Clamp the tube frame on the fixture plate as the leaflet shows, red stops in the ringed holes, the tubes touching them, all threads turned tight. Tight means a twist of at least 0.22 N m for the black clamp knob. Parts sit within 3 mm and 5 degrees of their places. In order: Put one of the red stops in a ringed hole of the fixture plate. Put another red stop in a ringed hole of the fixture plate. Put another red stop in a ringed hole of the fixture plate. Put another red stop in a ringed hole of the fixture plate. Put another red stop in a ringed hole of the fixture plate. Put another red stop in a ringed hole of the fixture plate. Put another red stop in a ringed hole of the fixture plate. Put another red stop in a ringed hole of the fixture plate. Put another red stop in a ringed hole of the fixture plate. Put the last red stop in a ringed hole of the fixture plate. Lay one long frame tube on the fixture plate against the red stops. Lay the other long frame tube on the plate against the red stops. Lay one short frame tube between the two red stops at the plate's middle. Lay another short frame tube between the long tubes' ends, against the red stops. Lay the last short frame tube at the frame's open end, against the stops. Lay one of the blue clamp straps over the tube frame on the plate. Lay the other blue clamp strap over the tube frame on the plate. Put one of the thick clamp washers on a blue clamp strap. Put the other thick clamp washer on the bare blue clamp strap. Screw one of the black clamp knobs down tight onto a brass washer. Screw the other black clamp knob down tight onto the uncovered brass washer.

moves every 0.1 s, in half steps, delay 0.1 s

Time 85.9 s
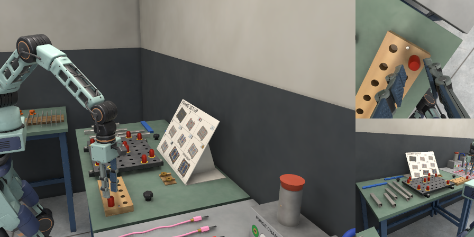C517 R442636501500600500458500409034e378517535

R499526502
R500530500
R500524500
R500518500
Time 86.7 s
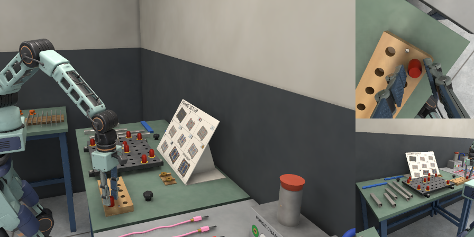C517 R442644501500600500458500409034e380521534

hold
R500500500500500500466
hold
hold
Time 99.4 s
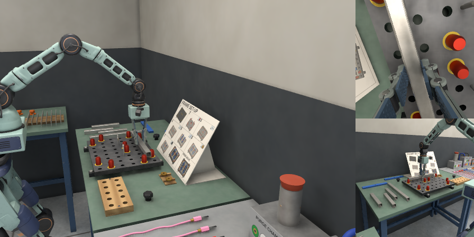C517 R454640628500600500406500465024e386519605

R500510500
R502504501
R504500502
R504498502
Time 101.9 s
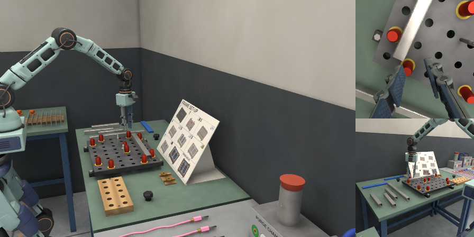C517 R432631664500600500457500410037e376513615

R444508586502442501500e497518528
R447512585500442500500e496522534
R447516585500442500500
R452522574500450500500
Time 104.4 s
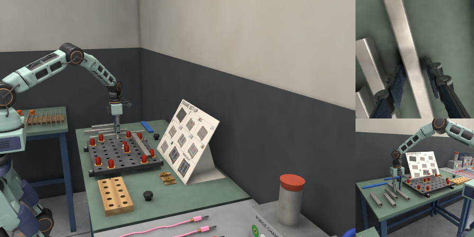C517 R412653695500600500535500406034e376532633

hold
hold
hold
R500480500
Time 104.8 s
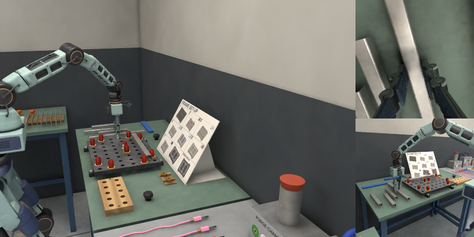C517 R412653695500600500535500406024e376532633

R500458496
R500434487
R499422472500502500500
R496420451500516500500
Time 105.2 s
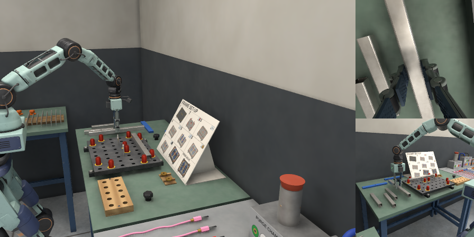C517 R412643693500600500535500406024e375526631

R496430430500534500500
R497444415500546500500
R496454408499550502500
R494466402499552502500
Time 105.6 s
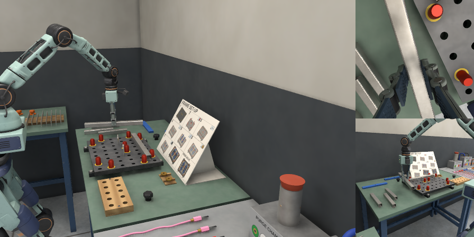C517 R411629677501600500508500400024e369510620

R496474399499554502500e476452447
R495480401499554502500e477458450
R496482399499552502500
R495484398499552502500
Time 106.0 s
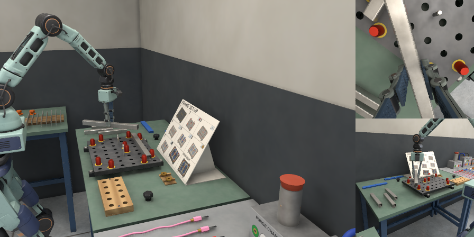C517 R410624654500600501467501406024e363498608

R495488398497552501500
R495494398497552501500
R496498399500552500500
R497506402500552500500
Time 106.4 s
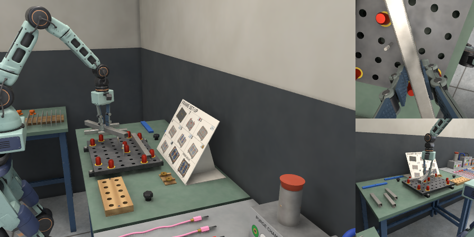C517 R409622632500600501432500427024e357491599

R495516405499550502500
R496526426497542501500
R499532450498534499500
R499532472498524499500
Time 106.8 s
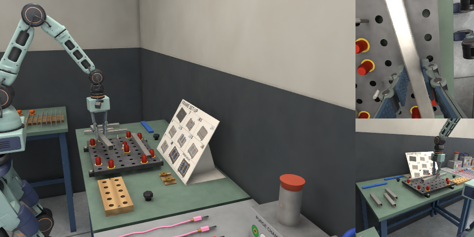C517 R408627613500600501410500455024e355488593

R499526488500516500500
R500514496500508500500
hold
hold
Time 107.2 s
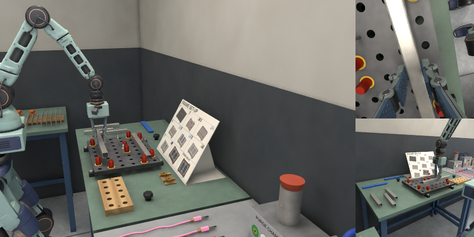C517 R408632611500600501406500465024e359490594

R499498502
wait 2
R497506501
R495514502
R495522502
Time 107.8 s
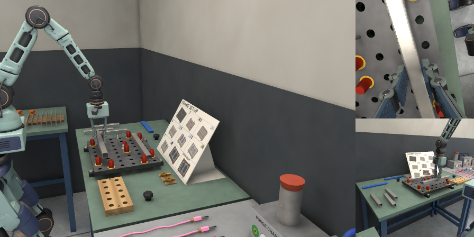C517 R408632611500600501406500465024e359491595

R497526501
R500528500
R501528498
R500522500
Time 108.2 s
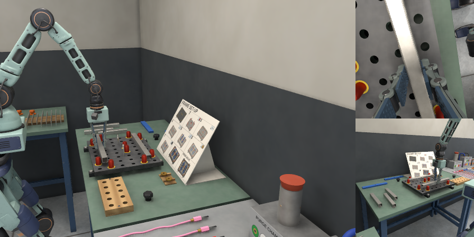C517 R407638611500600501406500465024e363494596

R500516500
R498508499
R498504499
R496502498
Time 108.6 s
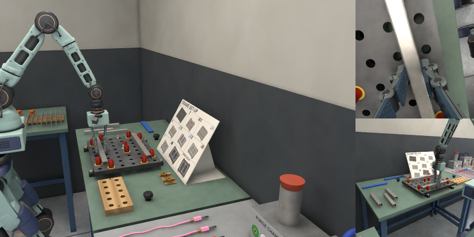C517 R407642611500600500406500465024e366496598

R495502497
R495502497499500502500
hold
hold
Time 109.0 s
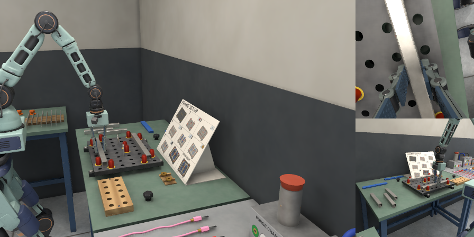C517 R406643611500600500406500465024e366496598

R497504501500500500512
hold
hold
hold
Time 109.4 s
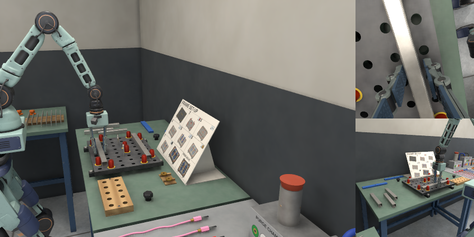C517 R406643611500600500406500465036e366496598

R501488498
R500470500
R498450508500494500500
R493434521500482500500
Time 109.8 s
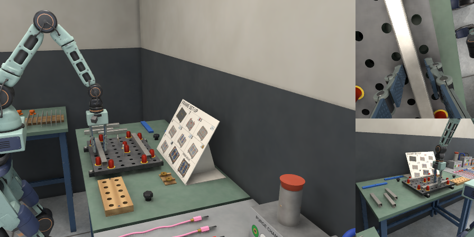C517 R406640611500600500406500465037e364494597

R487440543500472500496
R478460568499466502500e470486505
R472484585499466502500e488500519
R471500591500464500500
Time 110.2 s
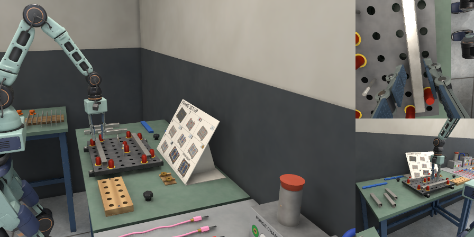C517 R403628620500600500415500448033e355489596

R470506593500462500500
R470508593500464500500
R470508593500464500500
R470508593502464501500
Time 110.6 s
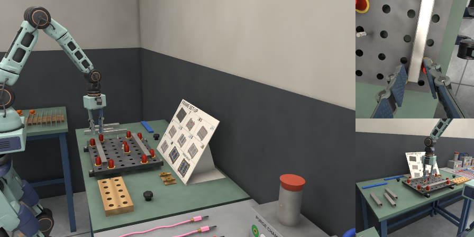C517 R397629640500600499432499426033e354491604

R471508591502464501500
R469508590502464501500
R470508593503464499500
R471506591501464498500
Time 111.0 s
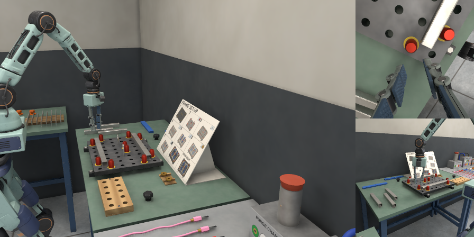C517 R390630660499600499455499410033e355496613

R471506591500464500500
R468508592502464501500
R471512591503464499500e510536541
R471514591503464499500
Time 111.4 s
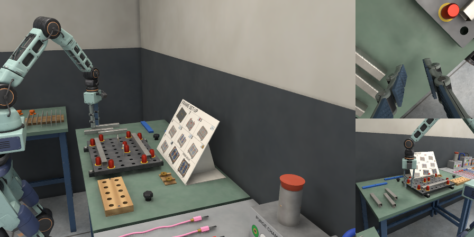C517 R384632678500600499478499402033e356502624

R472516589500464500500
R470520588500462500500
R474526581503466499500
R479528566503472499500
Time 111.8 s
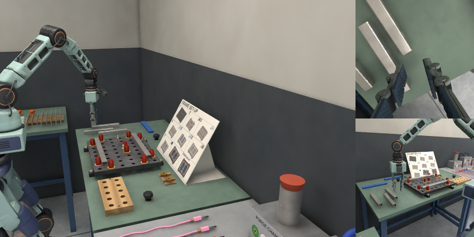C517 R377636701500600499510499401033e357512635

R486528544502478501500
R492528525502484501500
R496522512503490499500
R498510504
